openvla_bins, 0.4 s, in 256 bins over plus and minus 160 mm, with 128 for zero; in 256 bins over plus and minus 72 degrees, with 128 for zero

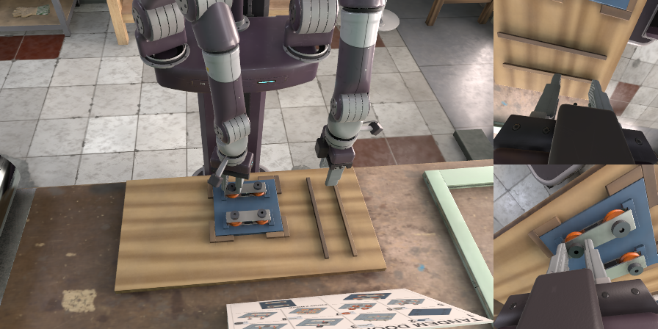R -38 55 1017, -3 61 79, 97 20 -12, 28. L 201 19 958, -2 61 79, -13 -78 61, 45. Base. Camera 899, 3 -62 -79

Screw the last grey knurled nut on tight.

129 128 128 130 100 91 75 128 128 128 128 128 128 121 128 128 128
